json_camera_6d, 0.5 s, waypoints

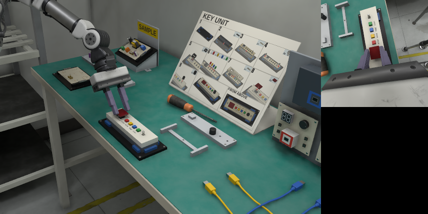R -119 6 1079, 34 94 -3, -81 27 -52, 29. Base. Camera 602, 2 -87 -49
{"arm": {"position": [-0.119, 0.006, 1.079], "rotation": [0.484, -0.203, -0.851, -0.807, 0.273, -0.524], "gripper": 0.029}, "base": [0.000, 0.000, 0.000]}

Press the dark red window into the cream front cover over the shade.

{"arm": {"position": [-0.121, 0.014, 1.083], "rotation": [0.487, -0.195, -0.852, -0.807, 0.273, -0.524], "gripper": 0.023}, "base": [0.000, 0.000, 0.000]}
